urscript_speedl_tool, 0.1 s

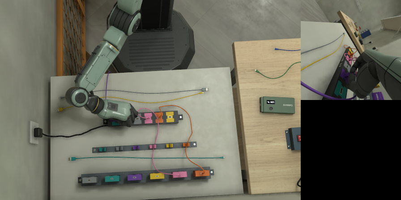R -96 1374 187, 21 90 -39, 98 -21 6, 0, tips 21 49 127, 25 67 130, 8 53 82, -14 50 73. Base. Camera 2269, 0 98 20, 100 0 0

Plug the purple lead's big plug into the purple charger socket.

speedl(in_tool([-0.004, -0.008, -0.011, 0.00, 0.00, 0.00]), a=5)
rq_move(255)
set_thumb([-0.010, -0.090, 0.030])
set_index([-0.020, 0.089, 0.020])
set_middle([0.000, 0.001, 0.041])
set_ring([0.000, -0.010, 0.016])
set_base([0.000, 0.000, 0.00])
